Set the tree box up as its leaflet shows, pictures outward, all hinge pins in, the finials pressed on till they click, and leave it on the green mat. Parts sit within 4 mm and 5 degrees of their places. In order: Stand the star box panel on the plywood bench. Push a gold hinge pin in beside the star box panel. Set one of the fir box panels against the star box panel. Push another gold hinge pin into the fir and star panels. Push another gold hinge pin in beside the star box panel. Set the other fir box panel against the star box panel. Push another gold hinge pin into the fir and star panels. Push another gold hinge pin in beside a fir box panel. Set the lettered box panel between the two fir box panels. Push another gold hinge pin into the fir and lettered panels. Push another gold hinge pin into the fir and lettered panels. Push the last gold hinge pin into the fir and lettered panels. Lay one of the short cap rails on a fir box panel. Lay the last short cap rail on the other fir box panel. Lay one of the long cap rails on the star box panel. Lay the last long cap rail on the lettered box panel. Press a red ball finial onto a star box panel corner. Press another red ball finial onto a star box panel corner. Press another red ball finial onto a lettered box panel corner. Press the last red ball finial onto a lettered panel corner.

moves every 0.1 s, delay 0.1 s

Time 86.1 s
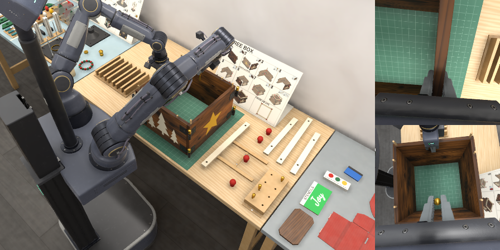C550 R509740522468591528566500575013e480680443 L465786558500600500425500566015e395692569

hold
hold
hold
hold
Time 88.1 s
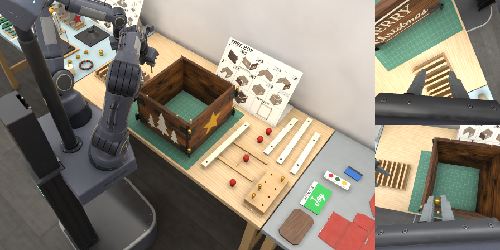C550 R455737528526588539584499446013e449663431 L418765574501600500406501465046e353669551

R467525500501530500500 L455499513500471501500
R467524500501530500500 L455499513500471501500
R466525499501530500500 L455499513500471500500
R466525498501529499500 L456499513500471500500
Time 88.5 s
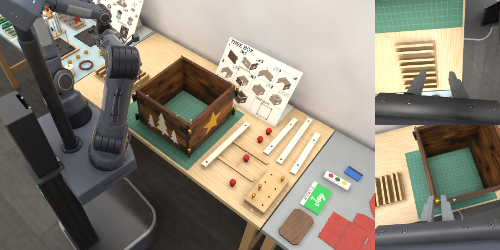C550 R442746529540588527558499418013e447663444 L401765580500600500426500433046e346666544

R465526498501530499500 L455500511500470500500
R467526498501530499500 L455501509500471500500
R478525498501525500500 L457502503500471501500
R497523499501517500500 L458504497500471501500
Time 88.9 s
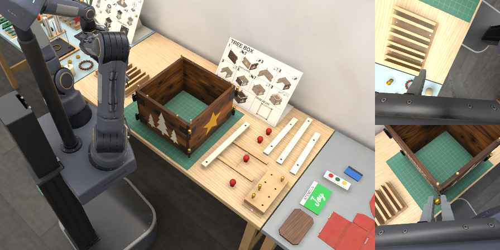C550 R428757529549587509519499402013e436665465 L382766585501600500461500408046e340665535

R511519499501510500500 L460505491500471500500
R517513500 L462507485500472500500
R514507500 L462509479500471501500
L463511475500471501500
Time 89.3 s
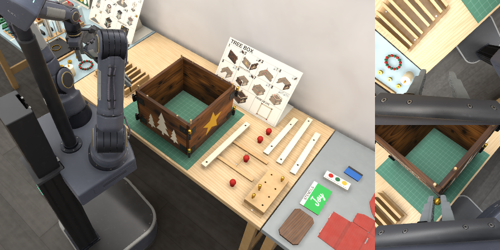C550 R433765529550586503506500400013e434668472 L365769581501600500503500400046e337663526

L463511473500471500500
L463511472500471500500
L464511473500471501500
L464511473500471501500e511498483
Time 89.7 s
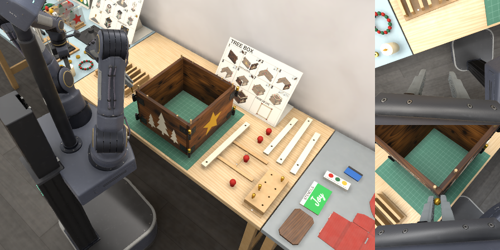C550 R433765529550587503506500400013e435668472 L349774570501600500546500411046e337663514

L464512472500471500500e514498487
L464512472500471500500
L463511472500471501500
L464511473499471501500
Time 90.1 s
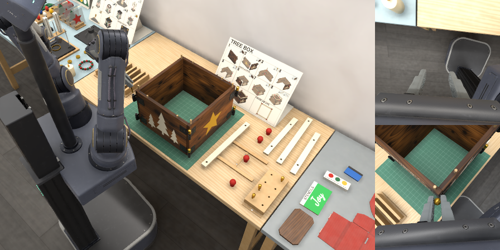C550 R434765529550587503506500400013e435668472 L333779559501600500579500439046e341662508

L463512473499471500500
L464512474500472500500
L463511473500471501500
L464511473499471501500
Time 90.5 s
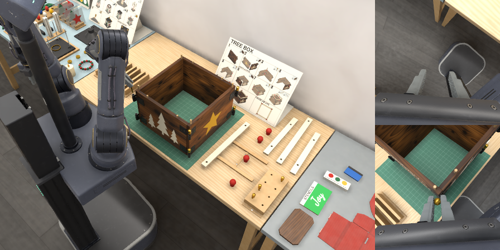C550 R433765529550587503507500400013e435668472 L317784548501600500597499478046e344661512

L465512473499472500500
L466512475500473500500
L470509478500476501500
L477506482499482501500
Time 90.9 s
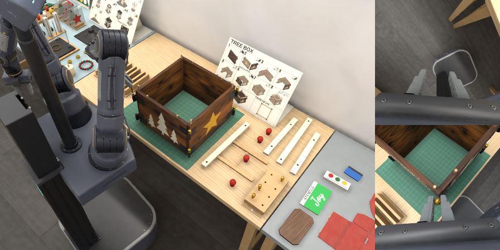C550 R433765529550587503507500400013e435668472 L301790537501600500597499523046e340664531

L486504489500489501500
L494502495
hold
hold
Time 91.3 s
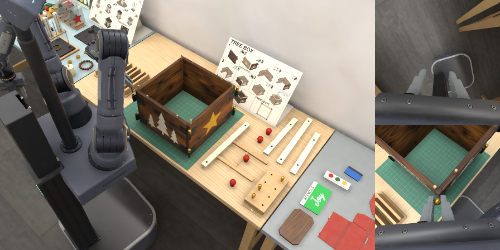C550 R433765529550586503507500400013e435668472 L297791534500600500595500532046e339667541

hold
hold
R501500499
R502500498 L502499500
R502500498
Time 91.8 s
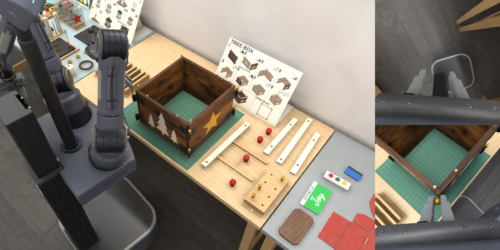C550 R434765529550586503506500400013e435668472 L297791534500600500595500532046e339667541

hold
L500500498
hold
R500500499
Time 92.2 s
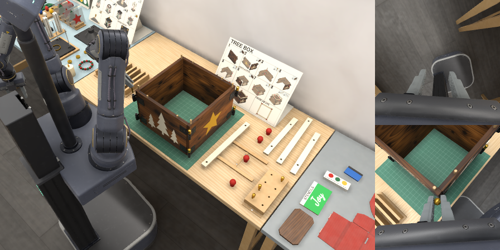C550 R434765529550586503506500400013e435668472 L298791534500600500595500532046e340666540

R501503498500501502500
R502506498500502504500
R502507498501501504500
R502507498
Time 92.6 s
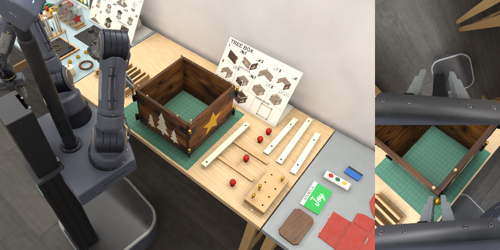C550 R434767529547588503505500400013e436668472 L298791534500600500595500532046e339667540

R501506498500500501500
R500505499
hold
hold
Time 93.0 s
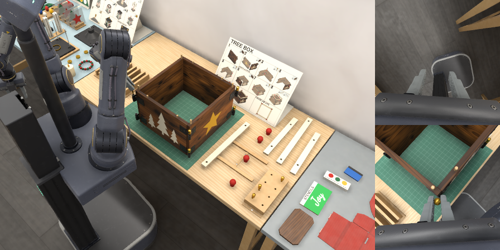C550 R435770529546589503505501400013e437669473 L298791534500600500595500532046e339667540

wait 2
R500504499
R500508499
R500510499
R500511499
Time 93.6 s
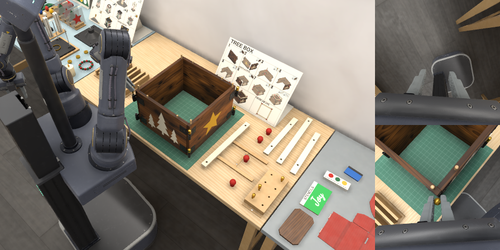C550 R435772529546589502505500400013e436669474 L298791534500600500595500532046e339667540

R501512498
R501513499
R500511499
R500508499
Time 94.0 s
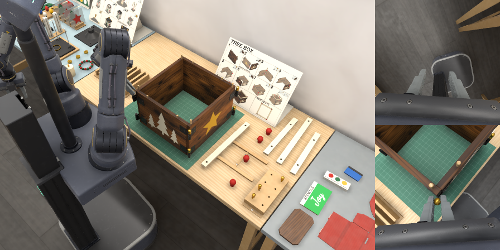C550 R435777529546589503505501400013e436671478 L298791534500600500595500532046e340667540

R500504499
hold
hold
R501501499500500500517
hold
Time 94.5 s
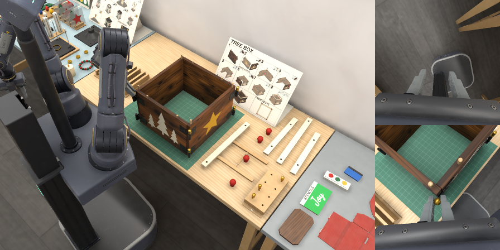C550 R434779529546589503505501400013e435671479 L298791534500600500595500532046e339667540

hold
hold
hold
R500499498
R494495498
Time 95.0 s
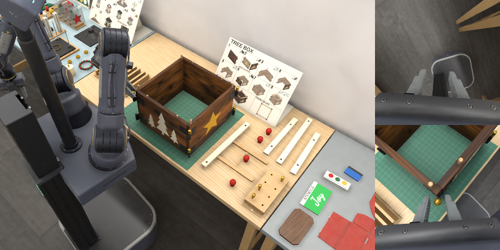C550 R435779529546589503505500400030e435671479 L298791534500600500595500532046e340667540

R483488498
R478475498
R482460497500501499500
R499457492500502499500
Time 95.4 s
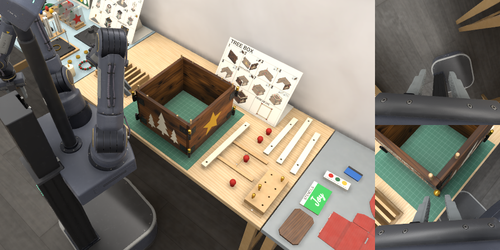C550 R429774529546589503505501400030e433670477 L298791534500600500595500532046e340667540

R524464483500503499500
R545477475500503498500
R555489470500502498500
R557497469500502498500
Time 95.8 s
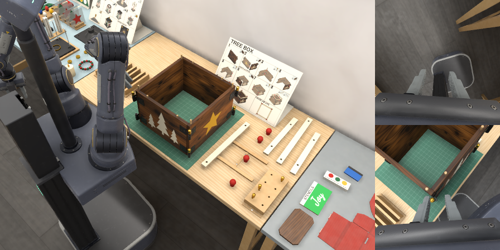C550 R439759521548588501501501400030e440664458 L298791534500600500595500532046e340667540

R557500469500502498500
R557500469499502498500
R558499468499503498500
R557499469500503498500
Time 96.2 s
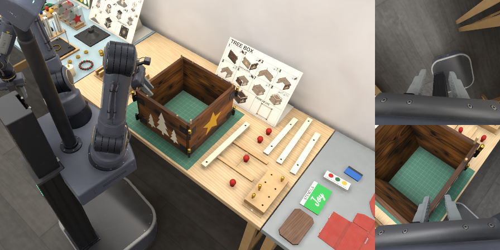C550 R464758508550586499498500400030e447663443 L298791534500600500595500532046e339667540

R558499468500502498500
R557499469500502498500
R558499469500502498500
R557500469500502498500
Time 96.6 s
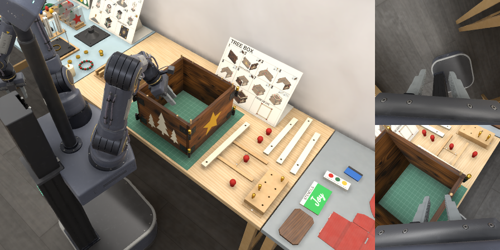C550 R485758496552585498495500400030e449663433 L298791534500600500595500532046e339667540

R557499469500502498500
R558499469500502498500
R557499470500502497500
R557500470500502497500
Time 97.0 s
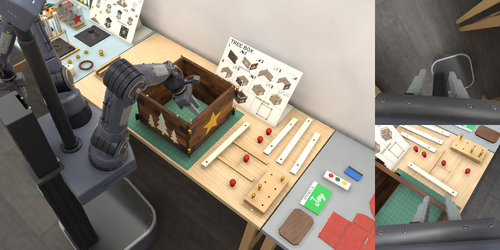C550 R513758480554584496492500400030e450664427 L298791534500600500595500532046e339667540

R557503471500503498500
R558509470500503498500
R556516471500502498500
R552523473500502498500
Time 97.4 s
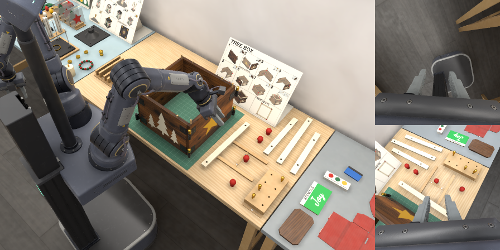C550 R534760469556583494488500401030e455666430 L298791534500600500595500532046e339667540

R550529474500502498500
R548535475500502498500
R545538477500502498500
R545539477500502497500e541530515
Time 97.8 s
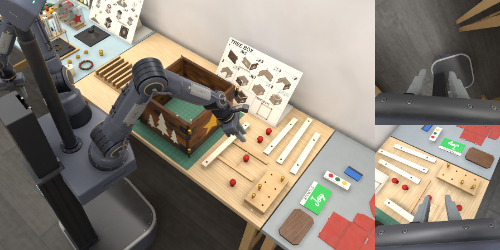C550 R558774455557581491485500401030e473675440 L298791534500600500595500532046e339667540

R545539477500502497500
R545540477500502498500
R545541478500502498500
R542539481500502498500
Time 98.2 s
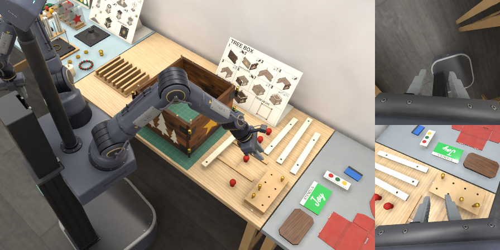C550 R577791445559580489482499402030e490690442 L298791534500600500595500532046e340667540

R538537485
R529531491501501499500
R520525496
R512515500
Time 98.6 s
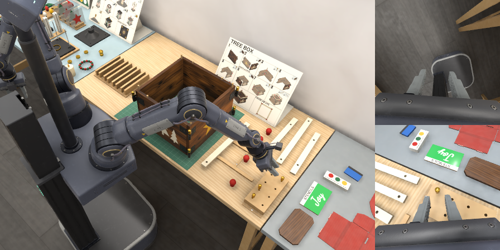C550 R590804438560579487480499402030e499704439 L298791534500600500595500532046e340667540

R505506501
hold
hold
L499500500
